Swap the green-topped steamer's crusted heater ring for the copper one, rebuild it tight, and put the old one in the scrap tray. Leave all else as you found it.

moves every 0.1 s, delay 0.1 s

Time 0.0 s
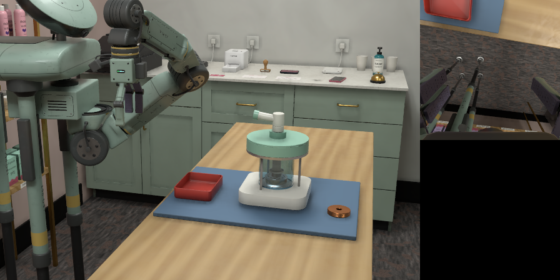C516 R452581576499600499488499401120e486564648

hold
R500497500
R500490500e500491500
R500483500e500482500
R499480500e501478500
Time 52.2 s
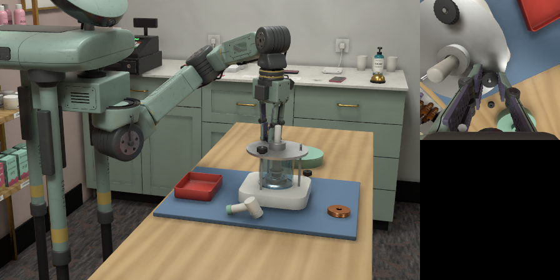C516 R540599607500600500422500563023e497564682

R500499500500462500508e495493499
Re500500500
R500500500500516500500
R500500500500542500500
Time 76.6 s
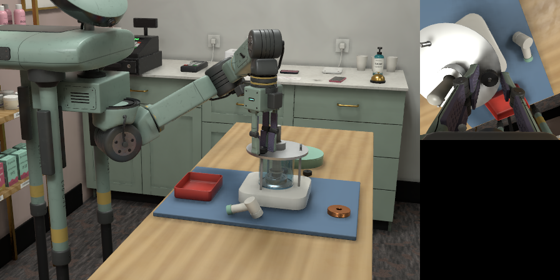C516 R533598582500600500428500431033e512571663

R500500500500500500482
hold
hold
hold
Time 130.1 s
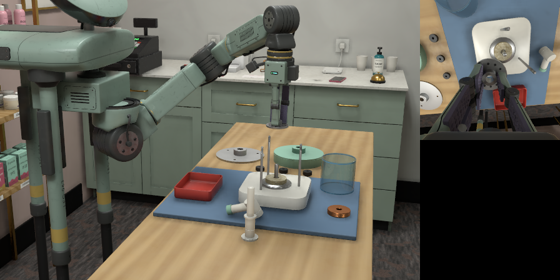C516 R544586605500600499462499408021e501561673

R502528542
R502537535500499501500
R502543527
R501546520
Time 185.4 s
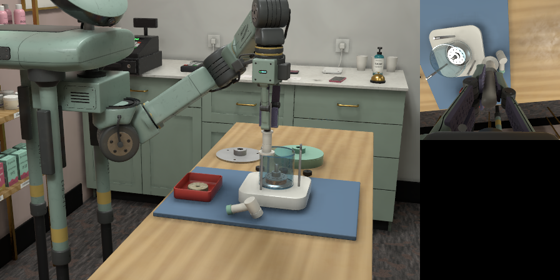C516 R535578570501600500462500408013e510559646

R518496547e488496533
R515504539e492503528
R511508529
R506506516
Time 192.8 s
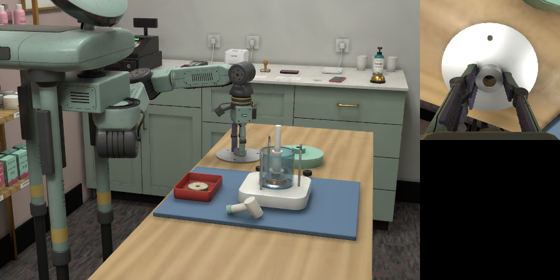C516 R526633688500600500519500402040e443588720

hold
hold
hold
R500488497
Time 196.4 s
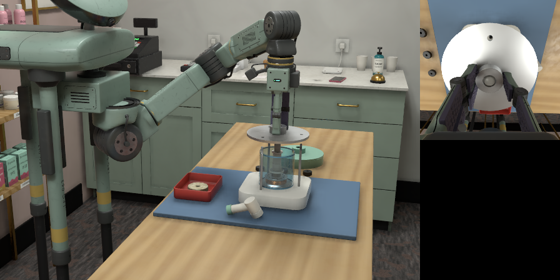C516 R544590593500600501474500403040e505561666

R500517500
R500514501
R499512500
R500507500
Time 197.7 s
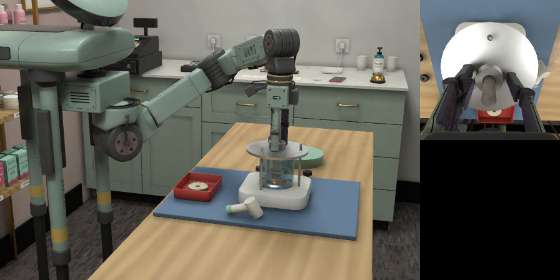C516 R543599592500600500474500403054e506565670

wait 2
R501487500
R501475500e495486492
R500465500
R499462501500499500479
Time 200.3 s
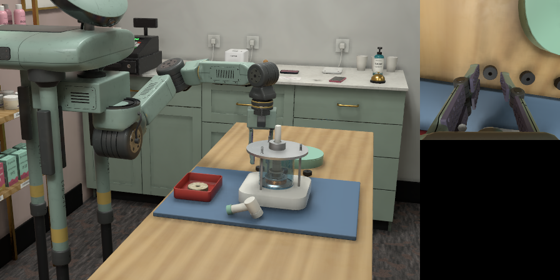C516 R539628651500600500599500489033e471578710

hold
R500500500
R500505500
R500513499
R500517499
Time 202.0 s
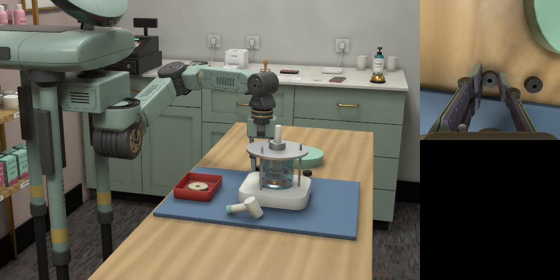C516 R539635651500600500599500488024e472581711

hold
hold
R500486500500499500500
R500471498500497500500
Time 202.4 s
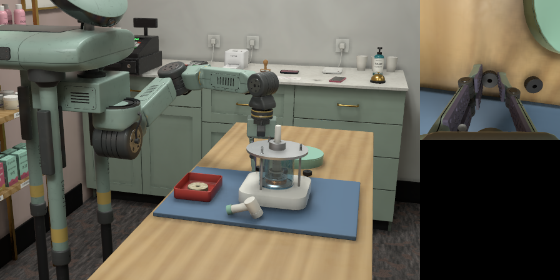C516 R539634651500600500599500488023e472581711

R499458491500489500500
R499451482501479500500e509479486
R498450474501470500500e518486484
R497453469500463500500e523490482
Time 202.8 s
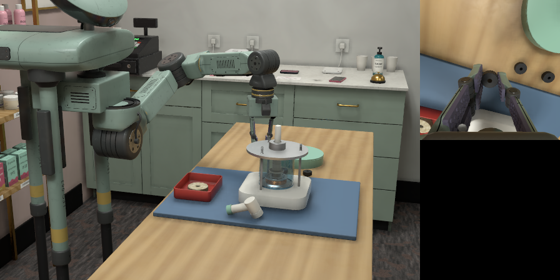C516 R538616645500600501599500510023e473573707

R497457465500457500500e522484478
R496459461500452500500e521480473
R496462457500448500500e521479470
R496464456500446499500e519479468
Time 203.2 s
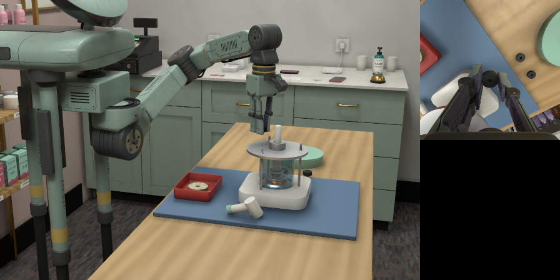C516 R537597630500600500573500568023e482567698

R496470457500447499500e513475467
R496473456500446499500e513478467
R496477455500445499500e520488466
R496481456500445499500e526498466
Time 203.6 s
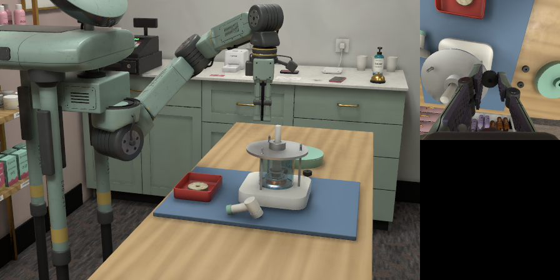C516 R535584611500600501503499600023e489557683

R496487455499443500500e526501465
R495493453499442499500e524501464
R495506456500445499500e519502469
R496520462500451499500e513502477
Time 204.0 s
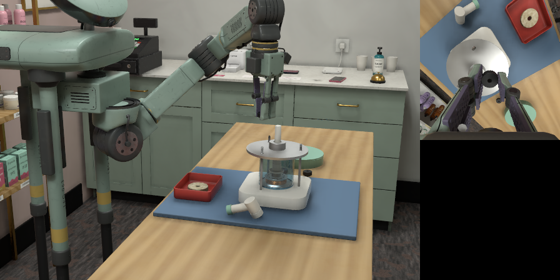C516 R534580592500600501429500570023e500556668

R498528474499466500500e511508489
R499531487499482500500e515519499
R500522496499493500500e513519503
R500509499e506510502
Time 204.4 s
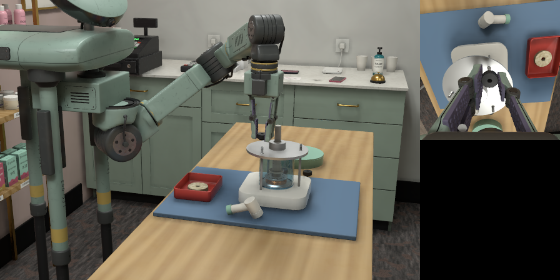C516 R533591582500600501406499535023e506560662

hold
hold
R500503501
R500507501
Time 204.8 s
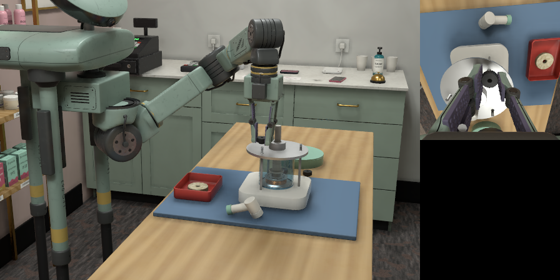C516 R533592582500600500406500534023e507562663

R501510501
R501510500
R500510500
R500509500
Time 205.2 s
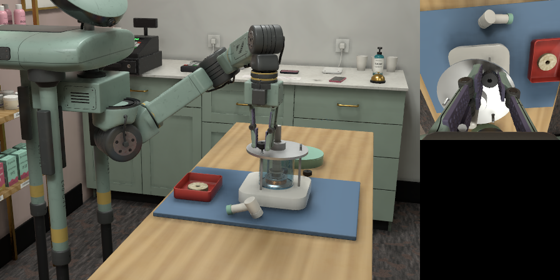C516 R533596582500600500406500534023e508564664

R500505500
hold
hold
R499501501500523500500
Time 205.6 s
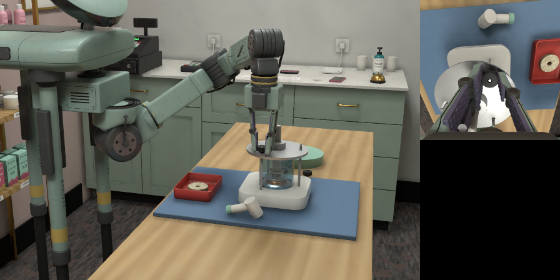C516 R533598582500600500406500534023e508565664

R499501501500546500500
R500501500500557500500
R500500500500557501500e510516496
R500500500501557501500e506510497
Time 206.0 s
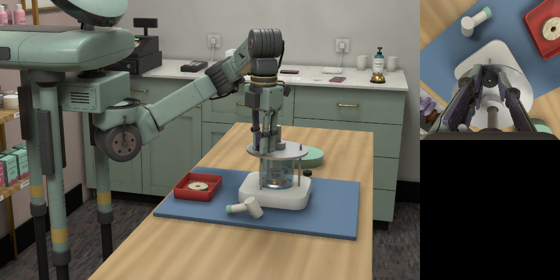C516 R533598582500600500445500583023e512570663

R500500500500558500500e501502499
R500500500501556501500e500500500
R500500500501557501500e500499499
R500500500501557501500e500499500
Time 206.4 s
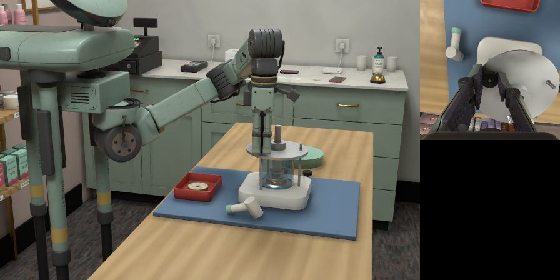C516 R533598582500600500525500597023e513572663

R500500500501557501500e501501499
R500500500501558501500e499499500
R499500500500556501500e500500500
R499500500500558501500e500500501
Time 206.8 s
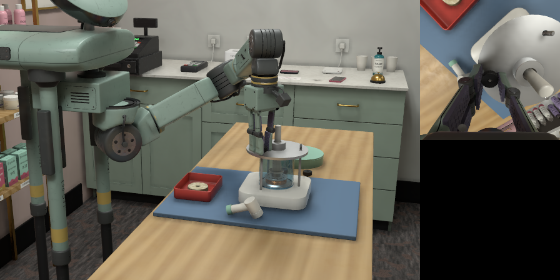C516 R533598582500600500589500546023e513572663

R499500500500557501500e499498500
R499499500500558501500e500501499
R499499500501557501500e500500500
R499499500501557501500e501501499
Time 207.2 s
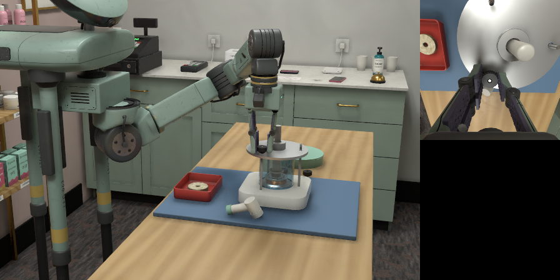C516 R533598582500600500594500465023e513572663

R499499500501558501500e500500500
R499499500501557501500e499498500
R499499500501557501500e501501499
R499499500501558502500e500499499
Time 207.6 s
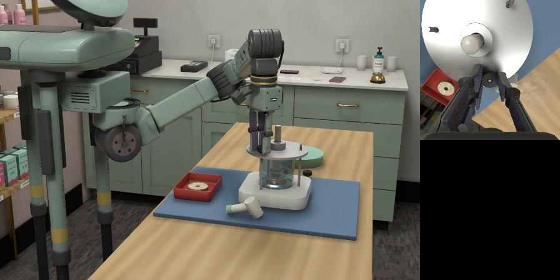C516 R533598582501600500537499407023e513572663

R499499500501557502500e500499498
R499499500501558501500e499498499
R499499500501553500510
R499499500501534500508
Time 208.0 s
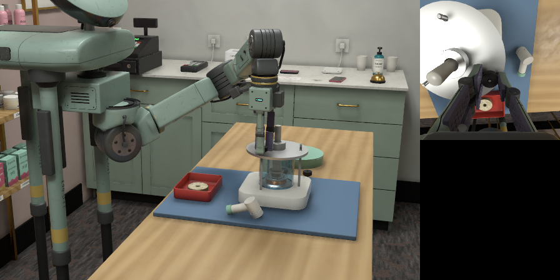C516 R533598582500600500456500410024e513572663

R500499500501513500500
hold
R500500500500496500500
R500500500500476500500
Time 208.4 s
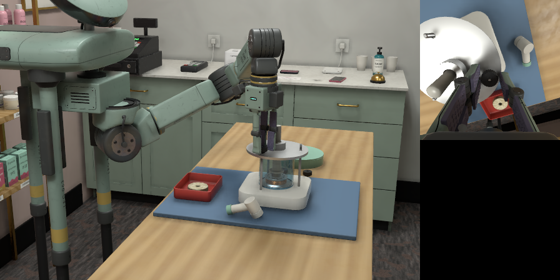C516 R533598582500600500438500421031e514574662

R500500500500455500500e488480506
R500500500500444500500
R500500500500443499500
R500500500499444499500e490486504
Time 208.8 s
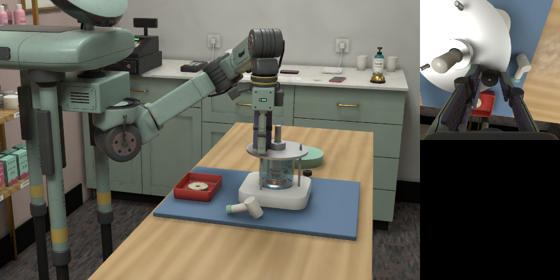C516 R533598582500600501498501400031e510568663

R500500500499442499500e495494502
R500500501499444500500e500500501
R501500500500443500500e501501500
R501500500500442500500e499498500
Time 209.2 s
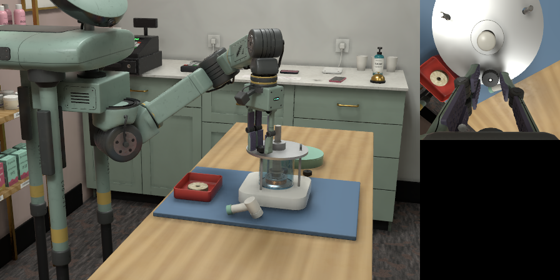C516 R533598582500600500573500431031e508564664

R500500500500443499500e499499500
R500500501500444499500e502503500
R500500500500443500500e500500500
R500500500500443500500e500500500
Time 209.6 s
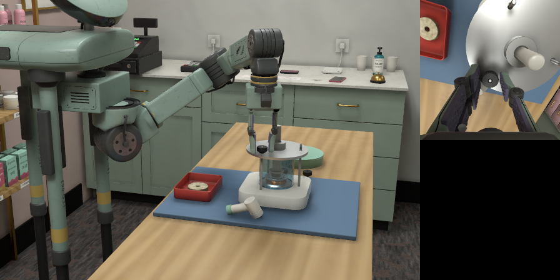C516 R533598582500600500600500508031e508564664

R500500500500442499500e501502500
R500500500500444499500e499500501
R500500500500444499500e500500501
R500499500500442500500e498497501
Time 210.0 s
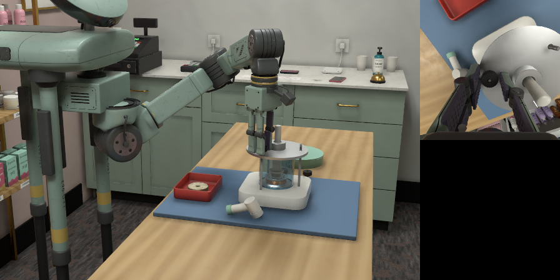C516 R533598582500600500560500580031e508564664

R499500500499443500500e499498501
R500500500500443499500e501503501
R500500500500443499500e500501500
R500500500500444500500e499499500
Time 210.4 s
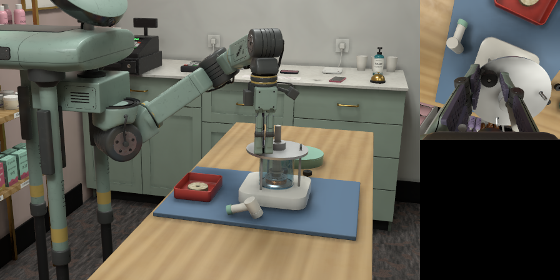C516 R533598582500600500481500598031e508564665

R499500500500444500500e502502500
R500500500500444500500e498497500
R500500500500447499500e499498500
R500500500500465499500
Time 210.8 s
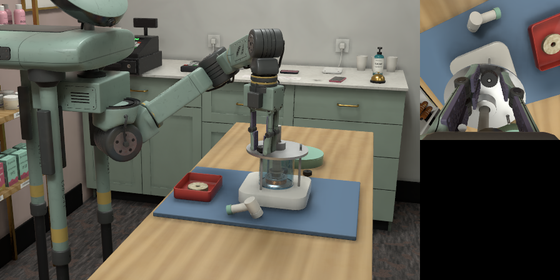C516 R533598582500600500415500553031e507563665

Re502503500
R500500500500498500500
hold
hold
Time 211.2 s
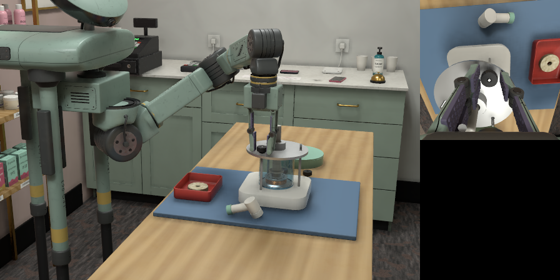C516 R533598582500600500406500534031e508564665

R500500500500500500484
hold
hold
hold
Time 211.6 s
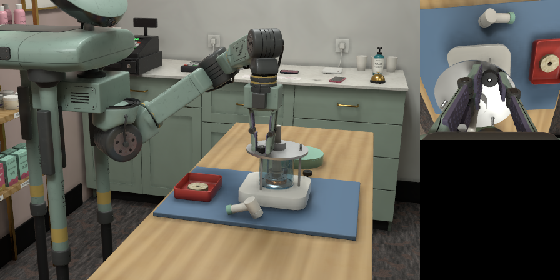C516 R533598582501600500406500534024e507564665

hold
hold
R499500500500504501500
R500500500500524501500
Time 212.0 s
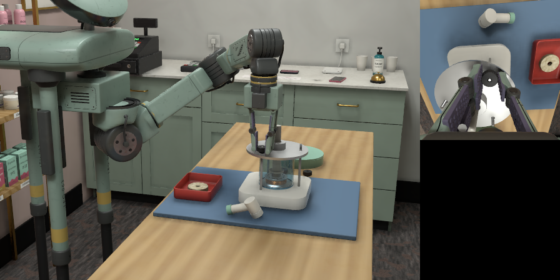C516 R533598582501600500406500534023e508564665

R500500500500545501500
R500500500500555501500e515524495
R499500500500555501500e510516496
R499500500501556501500e506509496
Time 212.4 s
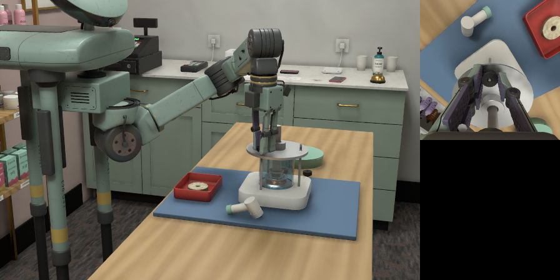C516 R533598582501600500446501584023e512570664

R499500500501556501500e501500499
R500500500501558501500e500500499
R500500500501558501500e500499499
R500500500501557501500e499498499
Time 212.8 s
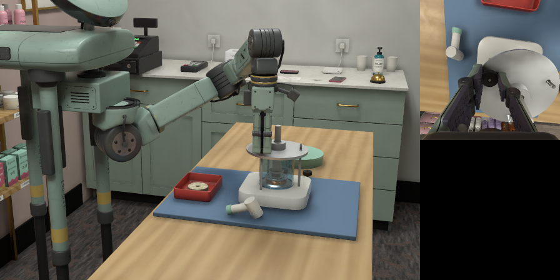C516 R533598582500600499525500597023e513572663

R499500500501557500500e500499499
R499500500501557500500e499498499
R499500500501557500500e502503498
R500500500501557500500e501501499
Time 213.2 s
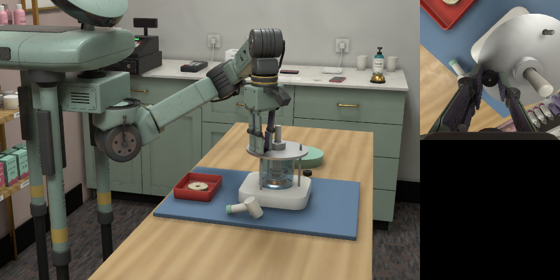C516 R533598582500600500589500546023e513572663

R500500500501557500500e501501499
R500500500501557500500e500499500
R500500500501557500500e499498500
R500500500501556501500e500500499
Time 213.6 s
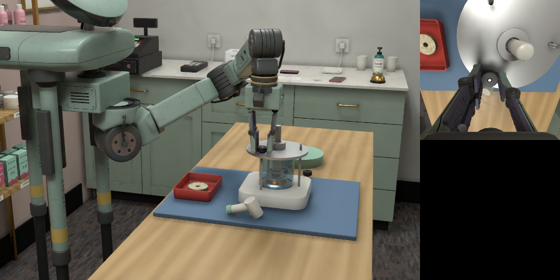C516 R533598582500600500594500465023e513573663

R500500500501558501500e499499500
R500500500501557501500e500500500
R500500500501557501500e501500498
R500500500501557501500e500499499
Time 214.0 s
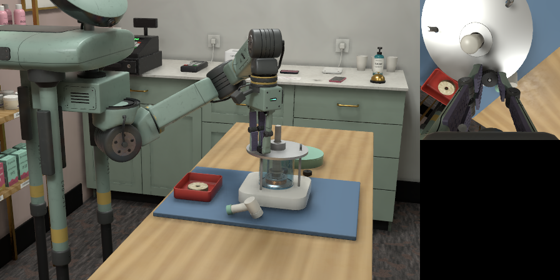C516 R533598582500600500537500407023e513573663

R500500500501558501500e500500500
R500500500501557500500e499498500
R500500500501553500510e502502498
R500500500501534500507
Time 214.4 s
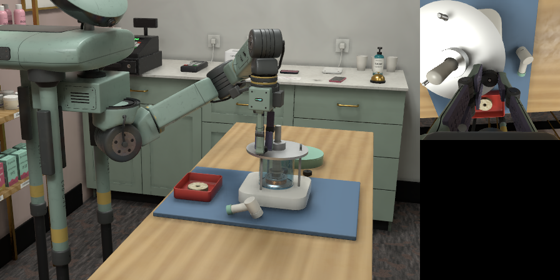C516 R533598582500600500456500410023e513573663

R500500500501513500500
hold
R500500500500496500500
R500500500500476500500
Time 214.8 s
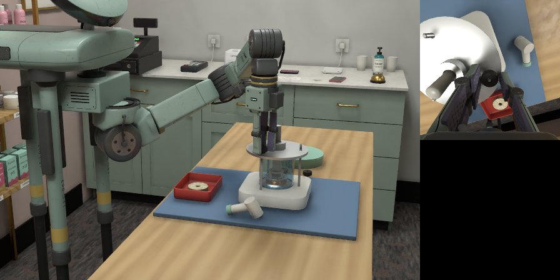C516 R533598582500600500439500421031e514574662

R500500500500455499500
R500500500500445499500e485476506
R500500500499444500500
R500500500499443500500e491488503
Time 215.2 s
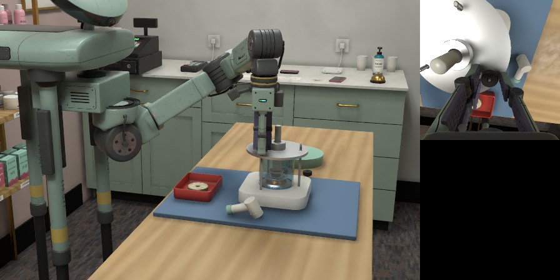C516 R533598582500600501498501400031e510567664

R500500500500443500500e496495501
R501500500500443499500e499498500
R501499500500443499500e502503500
R500500500500444500500e500501500
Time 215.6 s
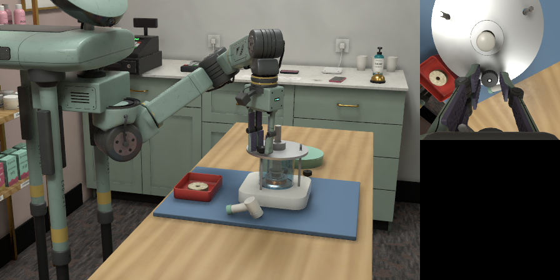C516 R533598582500600500573500432031e508564664

R500500500500443500500e499499501
R500500501500443499500e499499501
R500500501500442499500e500501501
R500500500500443500500e500501500
